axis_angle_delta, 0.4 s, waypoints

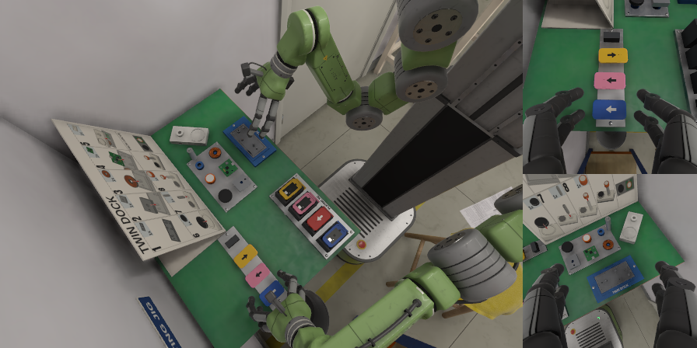R 352 -400 178, 52 -19 -83, -43 -90 -5, 126, tips 18 -74 147, 18 74 147, -18 74 147, -18 -74 147. L 608 -19 66, 0 -54 -84, -100 0 0, 76, tips 18 46 147, 18 -46 146, -18 -46 147, -18 46 147. Base. Camera 591 -45 798, -22 -29 -93, -76 64 -3

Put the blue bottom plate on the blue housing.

right position: 0.0 0.0 0.0; index: 0.0 0.0 0.0; middle: 0.0 0.0 0.0
left position: 0.1 -0.7 -2.6; rotation: 0.13 0.24 0.96 0.5; gripper: 7.6; thumb: 0.0 0.0 -0.1; index: 0.0 0.0 0.0; middle: 0.0 0.0 0.0; ring: 0.0 0.0 0.0
base: 0.0 0.0 0.0
